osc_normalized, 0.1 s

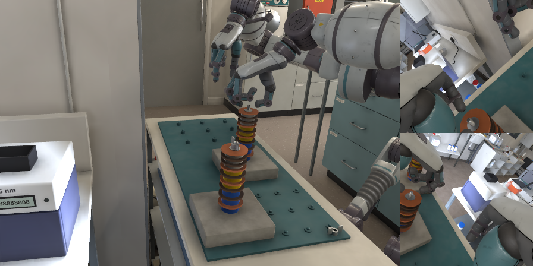R 592 -435 262, 0 0 -100, 99 13 0, 43, tips 21 14 153, 22 101 155, 8 54 92. L 672 -249 211, 4 -1 -100, -79 61 -3, 19, tips 24 -29 133, 25 -83 135, 9 -54 92. Camera 1363 349 506, -60 -70 -39, -77 64 3

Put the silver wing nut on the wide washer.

[0.000, 0.000, 0.000, 0.000, 0.000, 0.000, 0.28, 0.000, 0.000, 0.000, 0.000, 0.000, 0.000, 0.000, 0.000, 0.000, 0.058, 0.091, 0.042, 0.001, -0.003, -0.043, 0.74, 0.000, -0.010, 0.000, 0.001, 0.012, 0.000, 0.000, 0.001, -0.023]
